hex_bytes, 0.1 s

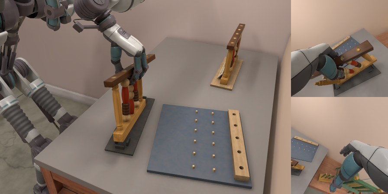R -195 115 421, 0 100 0, 89 0 -46, 119, tips 21 -14 152, 30 130 154, 6 130 155. L -57 422 726, -1 100 1, -97 -1 25, 17, tips 23 -37 155, 35 -74 155, 9 -76 155. Base. Camera 627, 0 57 82, 100 0 0

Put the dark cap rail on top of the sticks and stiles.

8008008008008008000008008008008008008008008008008177FD80C800800800FA6800800800800800800800800800800800800
